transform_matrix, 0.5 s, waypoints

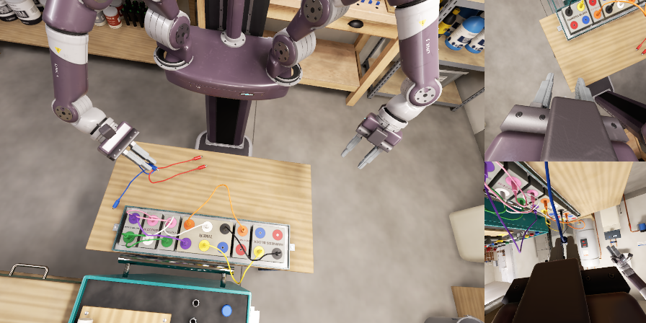R 446 -188 230, 33 75 -58, -91 41 0, 10. L 383 384 294, 37 -25 -89, -58 -82 -1, 44. Base. Camera 706 28 873, -42 6 -90, -8 99 11
right matrix: -0.236 -0.914 0.329 0.446 -0.526 0.405 0.748 -0.188 -0.817 0.003 -0.576 0.230; gripper: 0.010
left matrix: 0.728 -0.575 0.373 0.383 -0.518 -0.818 -0.250 0.384 0.449 -0.011 -0.893 0.294; gripper: 0.044
base: 0.000 0.000 0.000

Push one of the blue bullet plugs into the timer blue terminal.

right matrix: -0.478 -0.791 0.382 0.437 -0.333 0.566 0.754 -0.194 -0.813 0.234 -0.534 0.383; gripper: 0.000
left matrix: 0.727 -0.575 0.375 0.383 -0.518 -0.818 -0.250 0.384 0.451 -0.012 -0.893 0.294
